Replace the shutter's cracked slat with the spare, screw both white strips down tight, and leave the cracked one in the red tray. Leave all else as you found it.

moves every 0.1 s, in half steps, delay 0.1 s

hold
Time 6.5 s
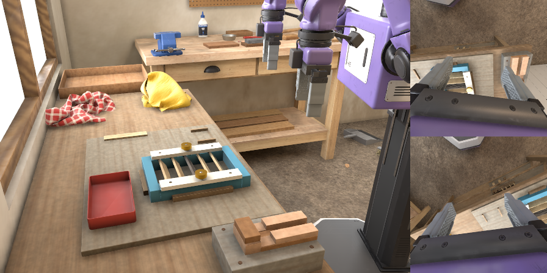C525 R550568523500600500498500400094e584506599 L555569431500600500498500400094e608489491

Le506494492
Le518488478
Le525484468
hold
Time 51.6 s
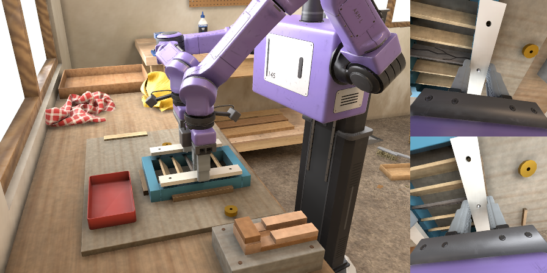C525 R486611471500600500473500596033e471556553 L497611433500600500527500404032e558498437

R500464504 L500464496
R495480524 L505480476
R485492548 L512494450
R479516574 L521514423
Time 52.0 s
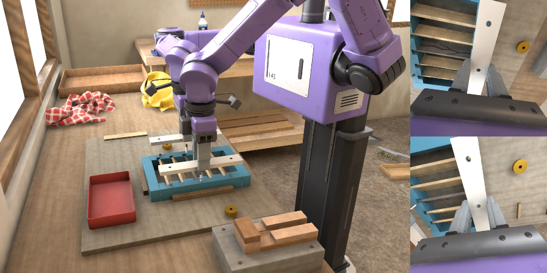C525 R486606472500600500473500596033e471554555 L497605432500600500527500404032e561496436

R477538582500500500500e500526585 L523536413
R482564563e504546564 L517562435
R491580531 L508580466
R497582510 L503582490
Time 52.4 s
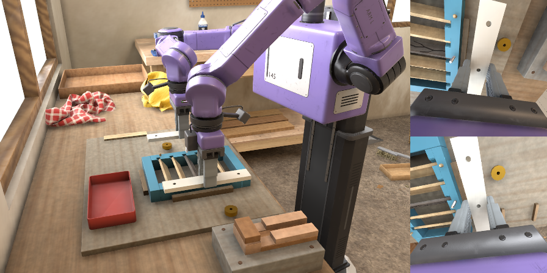C525 R482611485500600500473500596033e470558568 L501610419500600501527500404032e562499429

R499572502500500500516 L501572498499500502516
R502544501 L502544501
L502520501
R502504501
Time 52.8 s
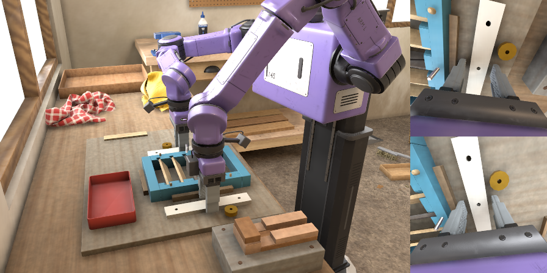C525 R482624486500600500473500596049e471565569 L501623418500600500527500404048e555505427

hold
hold
R500476500 L499484502501502498500
R498450499e496476503 L499464502503506499500
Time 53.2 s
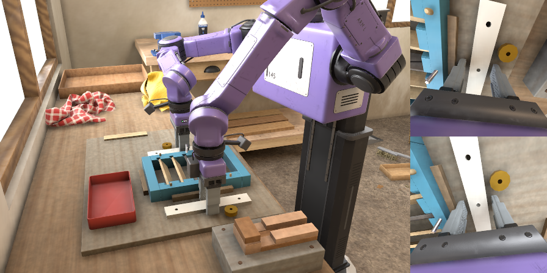C525 R482624486500600500473500596049e471565569 L502624418500600500527500404048e555505427

R495414502e496458500 L499436502507512499500
R485396508e496450507 L500416504510518498500
R451408522 L492410516517532497500
R416438538 L482416531524548496467
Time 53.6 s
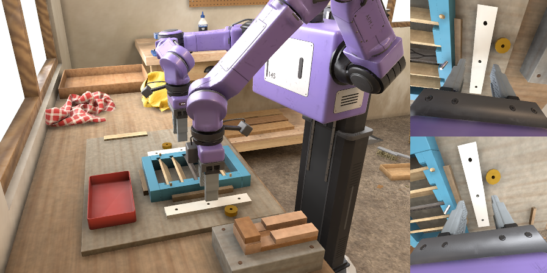C525 R480610487500600500473500596049e470559570 L501613418501600504519504402048e561501425

R386470553 L470444550533566496500
R375488558e508502547 L460472563538576495500
R373498557500502500500e508514538 L455494572541582494500
R375500558 L454502573543584495500
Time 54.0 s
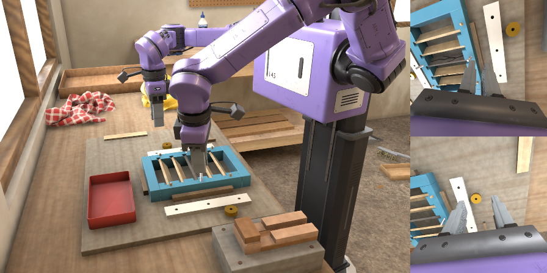C525 R461604495500600500473500596049e471555578 L496603427508597522480523405015e564504417

R375500558 L457502572543586495500
R377498559 L459502573543586495500
R377500559e500508500 L460504572543584495500
R381508555e499512493 L463508569543582495500
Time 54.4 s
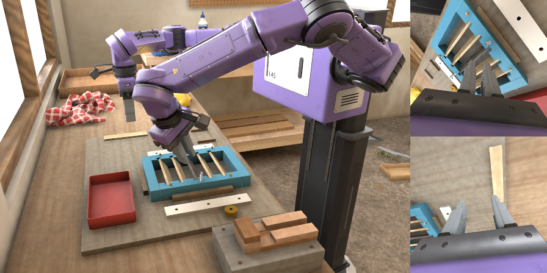C525 R439603505501600500474500596049e472557582 L488603440528589537438546437015e552520415

R407538543e500526491 L479524556536566496500
R442568527 L496540543524548496500
R474576512 L512546526513526497500
R492566503 L518540513
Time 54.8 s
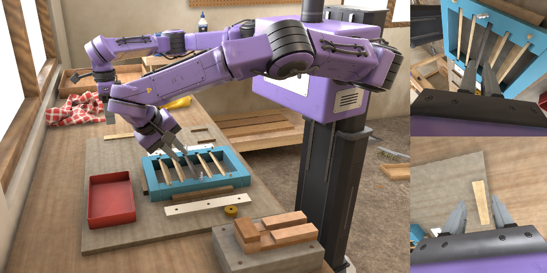C525 R423611512501600500474500596049e472560580 L484608449545580540422557475015e539536422

R498540499 L514524503502502501500
R501520498
L503502499
hold
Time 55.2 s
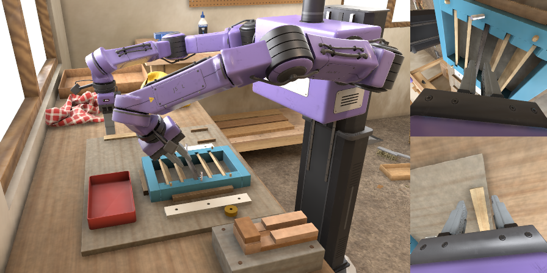C525 R423618512500600500474500596049e472564580 L486612450546579540421557478015e539538421

hold
L507512504
L515524505
L521532506
L524532505
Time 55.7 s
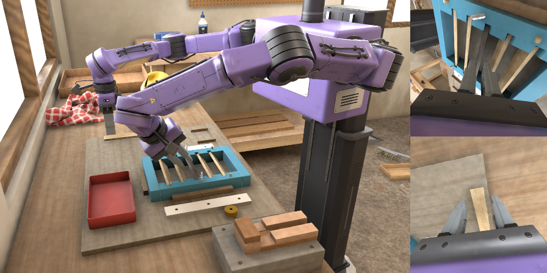C525 R423618512500600500474500596049e472564580 L487614451546579540421557478015e539538421

L521530506
L518526504
L512518504
hold
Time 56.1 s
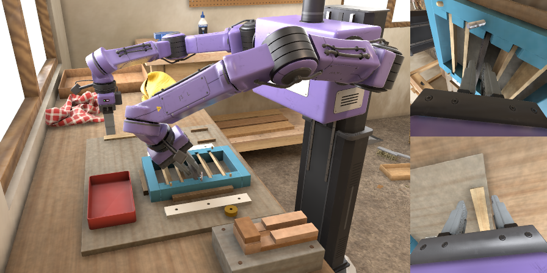C525 R423618512500600500474500596049e472564580 L491619452546579540421557478015e540539419

hold
L500500500500500500485
hold
hold
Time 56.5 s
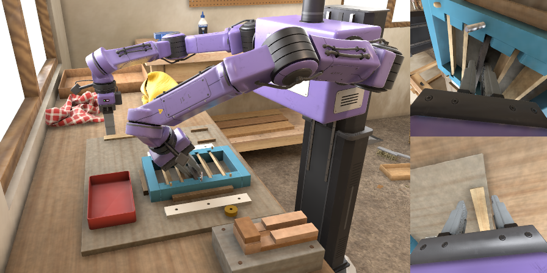C525 R423618512500600500474500596049e472564580 L492621452546579540421557478007e540539419

hold
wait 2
L492488498
L485476495
L477462493
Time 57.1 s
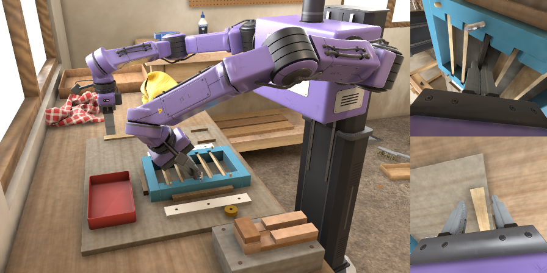C525 R423618512500600500474500596049e472564580 L491620452546579540421557478006e540539419

L472458493
L472456493
L474458494
L480452495
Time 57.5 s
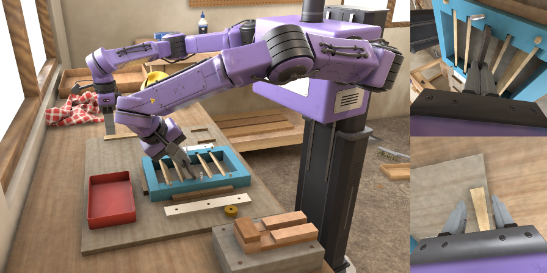C525 R423618512500600500474500596049e472564580 L486611450546579540421557478006e539538422

L479446492498500504500
L460448478493500523500
L433460460487500547500e524458483
L409480441482500572500e534454468
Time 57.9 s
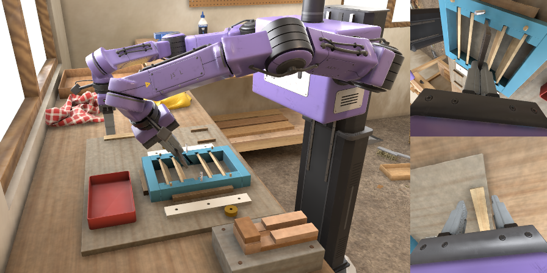C525 R423618512500600500474500596049e472564580 L481604448540583538417551476006e539535423

L394496429479500583500e543458459
L386504425477502591500e545464455
L382502423476502593500
L384500424475502595500
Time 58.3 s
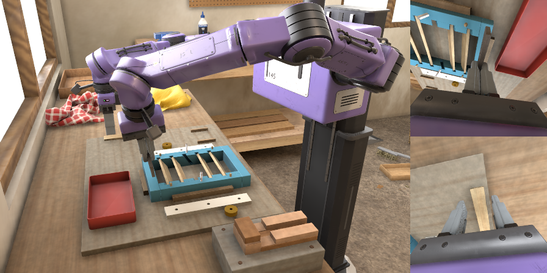C525 R423618512500600500474500596049e472564580 L463603436496596526404503473006e545528417

L391502428475500590500
L414512444482500572500
L443522462487500549500
L471522481494500526500
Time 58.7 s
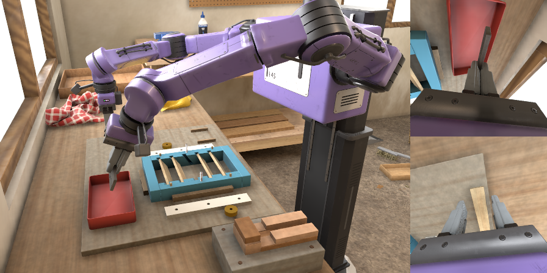C525 R423618512500600500474500596049e472564580 L445604424450586513414454477006e551526411

hold
hold
hold
hold
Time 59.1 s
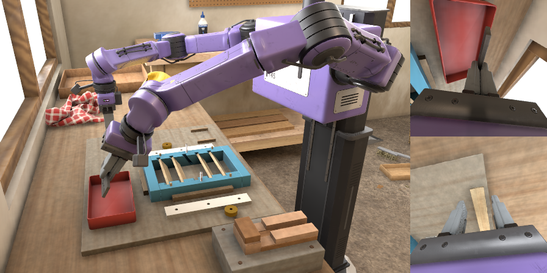C525 R423618512500600500474500596049e472564580 L443606422444582511418447478006e551527410

R500508500 L500520500
R500518500 L500540500
R502526501 L500556500
R500528500 L500558500
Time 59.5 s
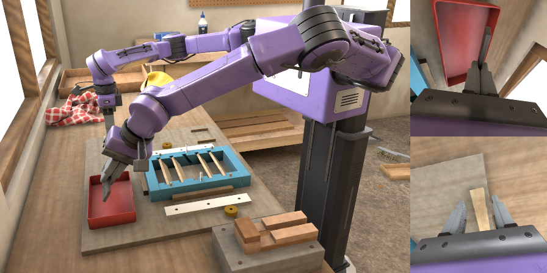C525 R423620512500600500474500596049e472564580 L443611422444582511418447478006e549530410

R500526500 L500554500
R499522502 L502544501
R502514501 L502528501
hold
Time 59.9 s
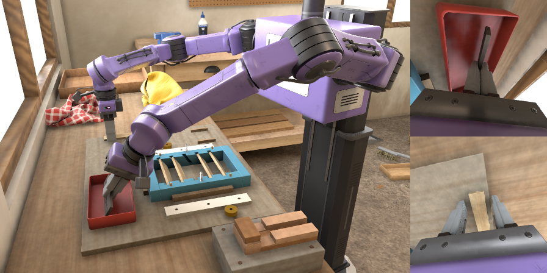C525 R423624512500600500474500596049e473566580 L443620422444582511418447478006e547534411

hold
R500500500500500500469 L500500500500500500514
hold
hold
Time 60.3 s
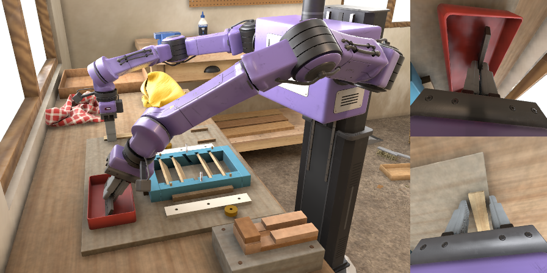C525 R423625512500600500474500596028e473566580 L443620422444582511418447478020e547534411

hold
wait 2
R500476500e500500500 L508490497
R503448499500502500500 L515478496
R508410493496506503500 L523466494
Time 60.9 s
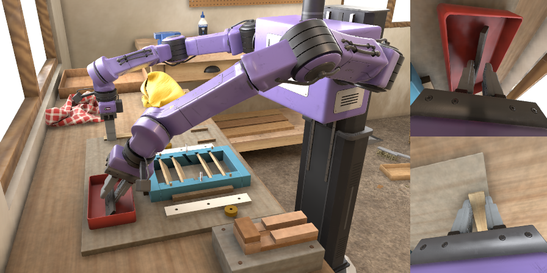C525 R423623512500600500474500596027e473565580 L443619422444582511418447478020e548533410

R522392482493514505500 L530458495
R551406456480532513500e505466534 L538454501502500492500
R580438430469550518500e512486544 L544452511505500480504
R597468414460562522500e515504546 L553456529510500462500
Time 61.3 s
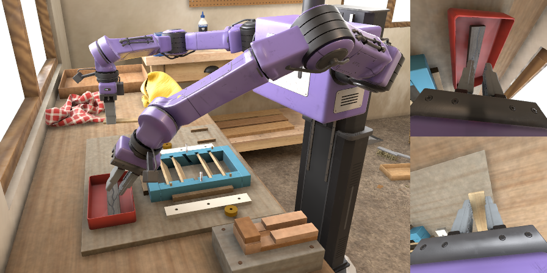C525 R426607509496600495482504598027e472560583 L448613421445582511418448477020e552528409

R604482409454568524500e512508530 L559460543513500448500
R605488407453568526500e505508512 L565462553515500438500
R606490408453568526500e496504489 L567462558517500435500
R606488408453568526500e487510458 L569460559518500433500
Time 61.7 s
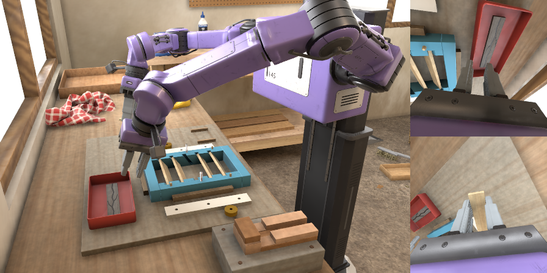C525 R446603492472592474523533592027e474561588 L459605429473594519406478474024e552523412

R606488410453570526500e479512425 L568458556518500433500
R605488411453570526500e476512392 L568456556518500433500
R603486415453570526500e480506356 L568456556520500434500
R602486417454568524500e492504333 L564456555519500436500
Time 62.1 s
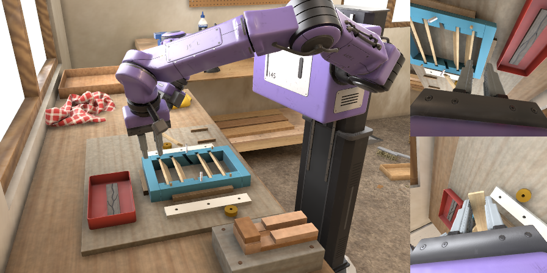C525 R463601478448579468546558568027e472562578 L470599438506596528405514473024e547524417

R599486422457566523500e511502318 L561456553517502439500
R584486435462556521500e521490338 L548464542513502451500
R564488452471542517500e526470372 L536474531509502464500
R536492473482524509500 L520486519506500479500
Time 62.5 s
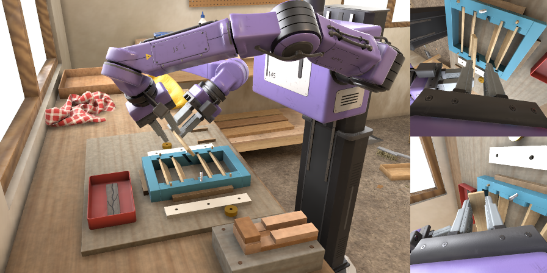C525 R480599465426563474556578529027e472562548 L480591447539584538416549476024e541528423

hold
hold
L501500503
R500500500500500500500
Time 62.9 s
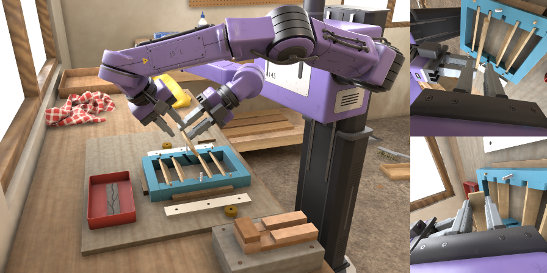C525 R485598462421558477555582517027e475559539 L482589449546579540421557477024e539530425

hold
R502500501 L503502499
L513518504
L525534508
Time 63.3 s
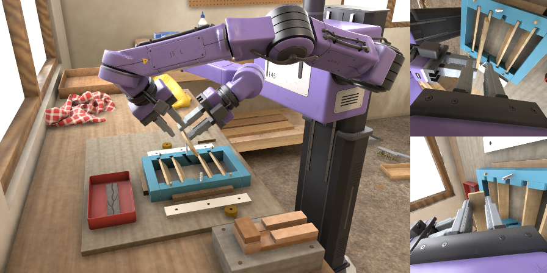C525 R485598462421558477555582517027e475559539 L483589449546579540421557478024e540530425

R500500500 L531544509503500499500
L530542506
L521528504
L510514503
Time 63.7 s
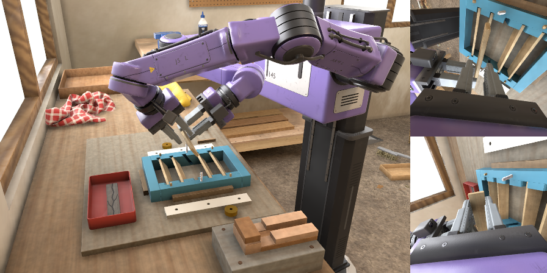C525 R485598462421558477555582517027e475559539 L487596451546578541421558478024e542529421

hold
L502500501500500500476
hold
hold
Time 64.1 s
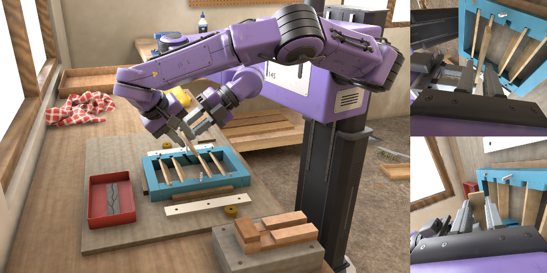C525 R485598462421558477555582517027e475558538 L489598451546578541422558478006e543529420

L500500500
L500500500500502500500
hold
hold
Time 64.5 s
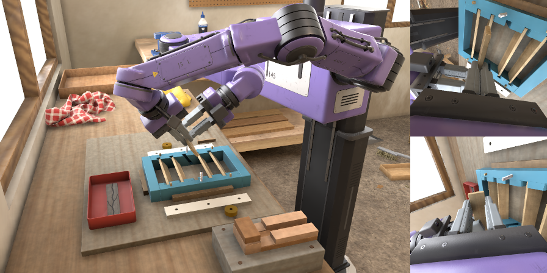C525 R485598462421558478555582517027e475558538 L488598451546579541422558478006e543529420

hold
R500500500499500502519
hold
hold
hold
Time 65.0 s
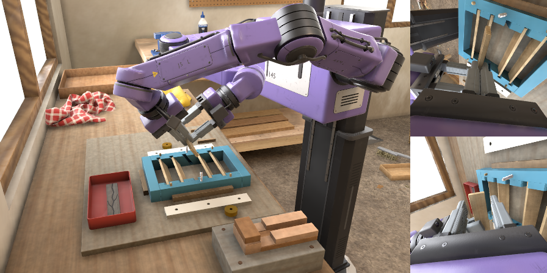C525 R485598462421557478554582517046e475558538 L489598451547578541421558479006e542529420

R505494512
R512486530e493458514 Le500500500
R509484558504492496500e483456547 L500500500
R498490584513480493500e475480595 L497504501e499508497
R487504588525462486503 L489520499502498501500
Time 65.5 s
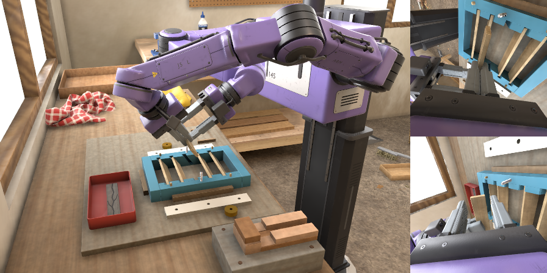C525 R486596466421557477555582518046e474553541 L489598451547578541421558479006e542529420

R483516574538442477500 L475546496505494503500
R483524552550426471500e496542650 L471562495507492504500
R487526538554416469500e508532631 L488568496
R492528534556410468500e513520603 L506554501
